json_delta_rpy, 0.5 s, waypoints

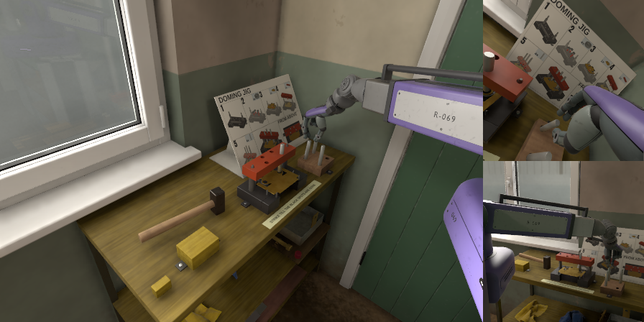R 429 -518 893, -2 1 -100, 86 -50 -2, 22, tips 15 29 122, 24 66 123, 6 66 123, -8 31 78, -18 32 70. Base. Camera 398 419 1367, 25 -80 -55, -95 -31 3

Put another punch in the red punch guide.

{"arm": {"position": {"x": 3.7, "y": -1.1, "z": -28.3}, "rotation": {"roll": 0.1, "pitch": 0.0, "yaw": -0.1}, "thumb": {"thumb_x": 0.2, "thumb_y": -0.3, "thumb_z": 0.0}, "index": {"index_x": 0.1, "index_y": 0.1, "index_z": 0.3}, "middle": {"middle_x": -0.1, "middle_y": 0.3, "middle_z": 0.1}, "ring": {"ring_x": 0.0, "ring_y": -0.1, "ring_z": -0.3}, "little": {"little_x": 0.2, "little_y": 0.1, "little_z": 0.8}}}
